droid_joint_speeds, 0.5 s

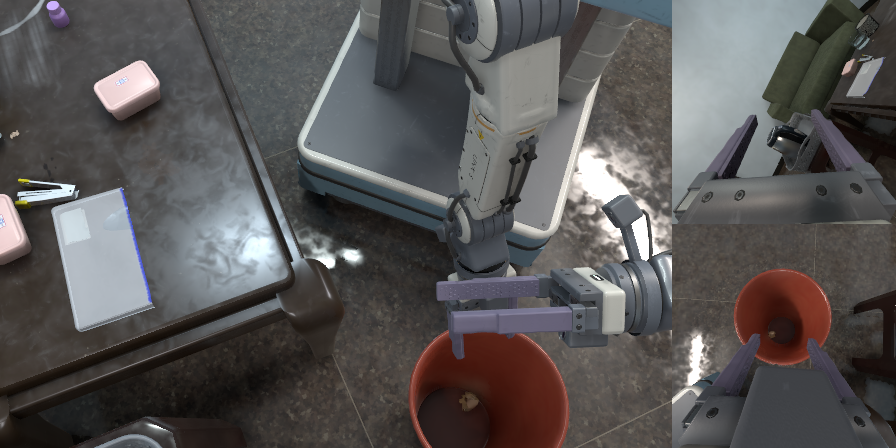R joints -44 86 86 0 -19 0, 653 171 457, 33 31 -89, 69 -72 0, 70. L joints 20 61 110 93 87 -46, 739 93 805, 40 -92 -4, -53 -20 -82, 80. Torso joints 571. Camera 939 49 1380, -37 -14 -92, -37 93 1

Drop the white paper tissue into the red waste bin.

[0.00, -0.09, 0.17, 0.00, -0.08, 0.00, 0.13, 0.00, 0.00, 0.00, 0.00, 0.00, 0.00, 0.00, 0.000]
